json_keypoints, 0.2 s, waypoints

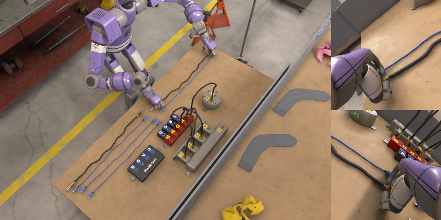R 476 -239 3, 0 0 -100, 100 0 0, 10, tips 17 29 106, 18 64 108, 6 43 74, -10 40 66. L 488 299 8, 0 0 -100, -100 1 0, 9, tips 18 -30 106, 18 -64 108, 6 -43 74, -10 -40 66. Base. Camera 1249 -1030 1639, -36 41 -84, 77 63 -3
{"right": {"points": [476.2, -239.0, 122.7, 461.7, -238.6, 2.7, 491.2, -238.6, 2.8], "thumb": [17.1, 29.3, 106.1], "index": [17.6, 64.3, 107.8], "middle": [6.2, 43.4, 73.8], "ring": [-9.9, 40.1, 65.8]}, "left": {"points": [488.1, 298.7, 127.6, 473.6, 298.7, 7.5, 502.6, 298.5, 7.6], "thumb": [17.6, -30.0, 106.3], "index": [17.5, -64.5, 107.9], "middle": [6.4, -43.5, 73.9], "ring": [-10.0, -40.2, 65.8]}, "base": [0.0, 0.0, 0.000]}

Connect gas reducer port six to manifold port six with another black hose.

{"right": {"points": [474.5, -234.0, 121.7, 460.0, -233.5, 1.7, 489.4, -233.5, 1.7], "thumb": [17.0, 29.1, 106.2], "index": [17.4, 64.6, 107.3], "middle": [6.2, 43.4, 74.0], "ring": [-9.9, 40.1, 65.9]}, "left": {"points": [488.1, 298.7, 122.5, 473.3, 298.7, 2.6, 502.9, 298.5, 2.5], "thumb": [17.5, -29.2, 105.7], "index": [17.6, -64.2, 107.3], "middle": [6.3, -44.2, 74.0], "ring": [-10.0, -40.1, 66.5]}, "base": [0.0, -0.1, 0.000]}
